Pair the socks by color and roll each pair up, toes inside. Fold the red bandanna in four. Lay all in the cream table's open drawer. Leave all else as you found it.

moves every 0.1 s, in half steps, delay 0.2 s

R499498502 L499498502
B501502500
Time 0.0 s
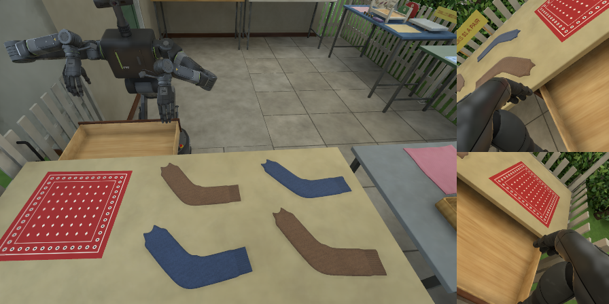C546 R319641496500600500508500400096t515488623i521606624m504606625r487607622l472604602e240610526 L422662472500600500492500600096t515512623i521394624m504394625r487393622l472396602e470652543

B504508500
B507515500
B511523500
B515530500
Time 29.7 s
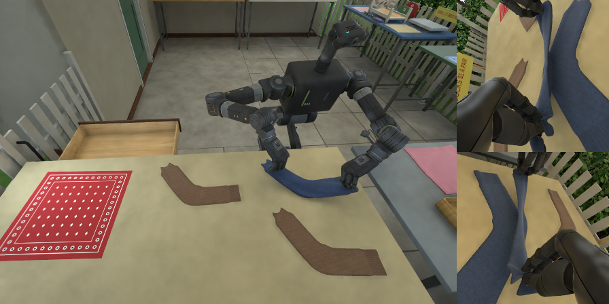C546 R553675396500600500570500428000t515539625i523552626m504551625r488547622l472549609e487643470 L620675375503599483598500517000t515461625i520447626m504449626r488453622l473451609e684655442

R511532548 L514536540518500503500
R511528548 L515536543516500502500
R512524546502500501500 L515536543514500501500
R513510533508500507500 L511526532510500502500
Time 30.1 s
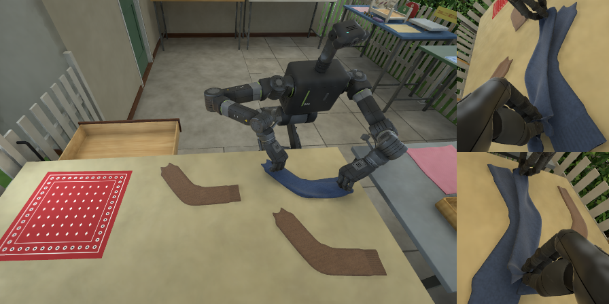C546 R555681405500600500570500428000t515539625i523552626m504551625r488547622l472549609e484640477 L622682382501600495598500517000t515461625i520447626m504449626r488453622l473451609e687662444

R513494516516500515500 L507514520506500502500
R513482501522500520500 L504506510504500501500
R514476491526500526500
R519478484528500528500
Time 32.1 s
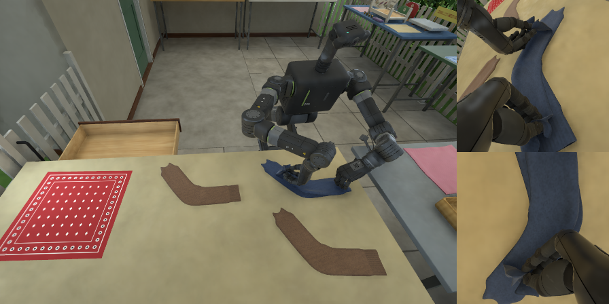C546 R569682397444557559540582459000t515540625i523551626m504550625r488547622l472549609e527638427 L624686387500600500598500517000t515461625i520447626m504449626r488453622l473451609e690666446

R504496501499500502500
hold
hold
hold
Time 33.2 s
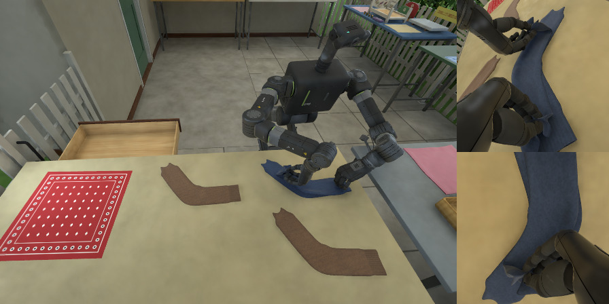C546 R569682396443557559540582459012t515534624i522560626m504562625r487562623l471564611e528638427 L624686387500600500598500517013t515465624i521438626m504437626r487438623l471435611e690666446

Rt500489500m500510500r501509499l501508499 Lt500511500i500491499r501491499l501493499
Rt500497500i500505500m500505500 Li500497499
hold
hold
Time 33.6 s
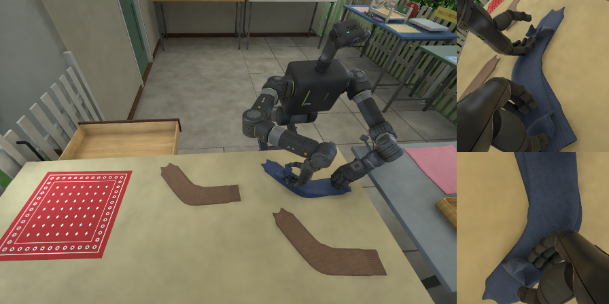C546 R569682396443557559540582459040t515519624i521575625m504574625r488574622l472575609e527638427 L624686387500600500598500517040t515481625i521426625m504426625r488426622l472424609e690666446

hold
R508496497 L503492503498500499500t500499500
R519492484e526482489 L505482504496500499500
R526484478499500497500e531468487 L507472503492500499500
R523476479495500496500e523470492 L509466504487500499500
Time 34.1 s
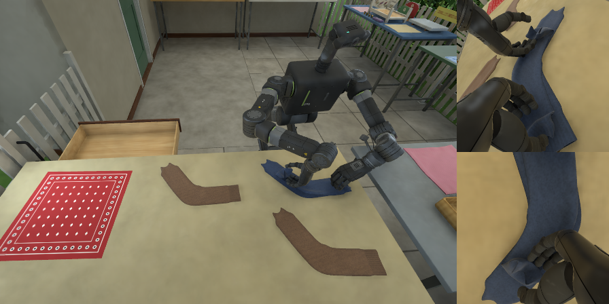C546 R571681395443557559540582459040t515519624i521574625m504574625r488575622l472576609e530636426 L624685387500600499598500517040t515481624i521426625m504426625r488425622l472424609e690666446

R513466488487500489500e497478503 L512456507482500497500
R502452501478500480500 L517442511475500497500
R490446513474500474500 L528438516474496496500
R483450521474500474500 L542442523477490497500
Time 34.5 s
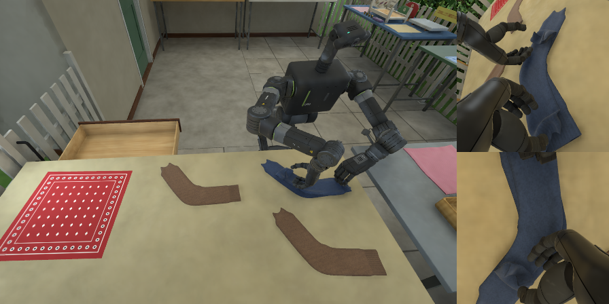C546 R574675391448566554546575452040t515519624i521574625m504574625r488575622l472576609e529631427 L626676387502599486598500517040t515480624i521426625m504426625r488425622l472424609e695664446

R480460524475500477500 L561452531489482500500
R478470528477500478500 L583462541499472502500
R475478531478500479500 L595468548507466505500
R472480532478500479500 L600468551508464507500
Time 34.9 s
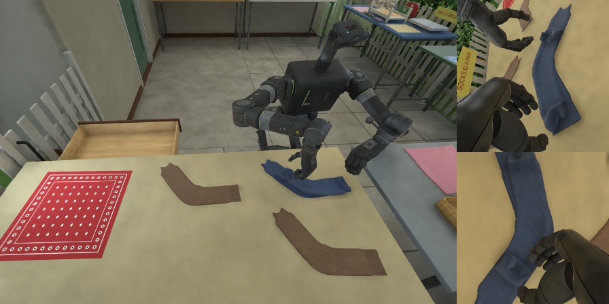C546 R570667396463585538559553439040t515519624i521574625m504574625r488575622l472576609e514630436 L641665394506597478594502533040t515480624i521426625m504426625r488425622l472424609e706663451

R472480532478500479500 L599468550508464507500
R472480532478502479500 L600468551509464506500
R473484530480502479500 L598472552509464506500
R473490530480500481500 L600474551509462506500
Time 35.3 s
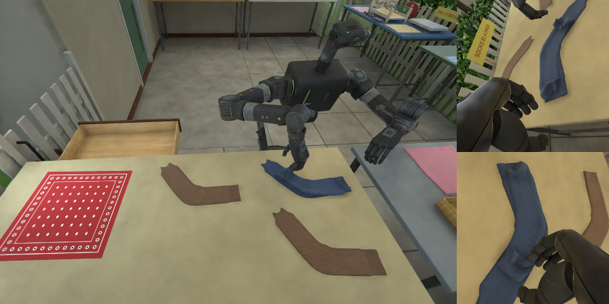C546 R565664401475594525565535433040t515519624i521574625m504574625r488575622l472576609e500632448 L659660404506598483584504554040t515480624i521426625m504426625r488425622l472424609e722663460

R476496529483500484500 L600478551509464506500
R476502527484500485500 L600482551509464506500
R477504525486500486500 L602486551509464506500
R477506525486500486500 L602486551507462505500
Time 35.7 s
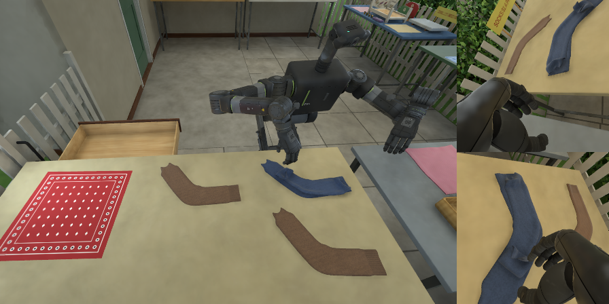C546 R560664406487598512568518429040t515519624i521574625m504574625r488575622l472576609e490635463 L680655415505599490567504574040t515480624i521426625m504426625r488425622l472424609e735662474

R479506526484500485500 L600484551507464505500
R476506527484500485500 L602484551509464506500
R476504529484500485500 L602484551509464506500
R476504527486500486500 L600486551507464505500
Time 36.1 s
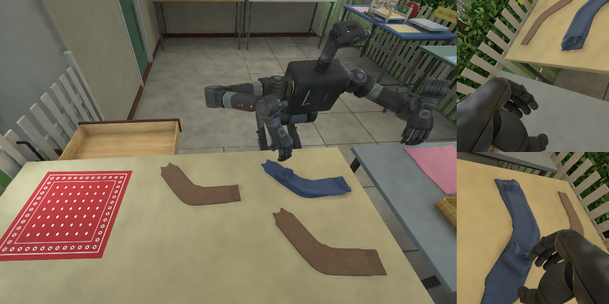C546 R555665411498600501569502428040t515519624i521574625m504574625r488575622l472576609e484637478 L701652426503600496544503590040t515480624i521426625m504426625r488425622l472424609e746659491

R481504520489500489500 L581488541505470504500
R491502512494500493500 L541492521504484501500
hold
hold
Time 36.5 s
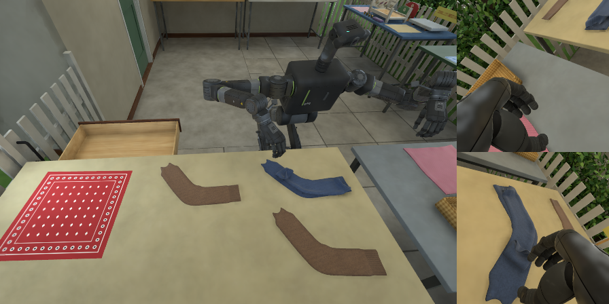C546 R552666415506600493569491428040t515519624i521574625m504574625r488575622l472576609e481637491 L717650434500600499525501597040t515480624i521426625m504426625r488425622l472424609e751655506

L498500499
R500498500
hold
hold
